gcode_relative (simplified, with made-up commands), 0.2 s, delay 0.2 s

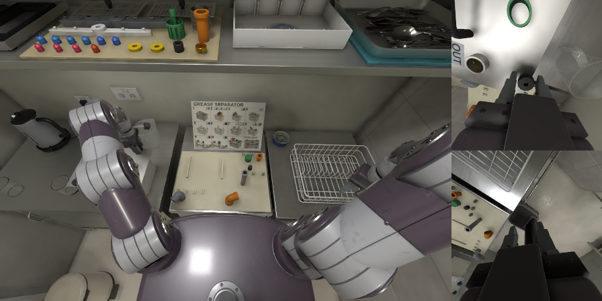R 218 -395 357, 0 0 -100, -70 -71 0, 42. L 494 447 183, 1 0 -100, 98 19 1, 41. Base. Camera 13 3 902, 55 2 -83, 3 -100 0

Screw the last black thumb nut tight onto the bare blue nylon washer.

T2 G91 G1 X0.0 Y0.3 Z-0.1 A0.0 B0.0 C0.0 S1.0
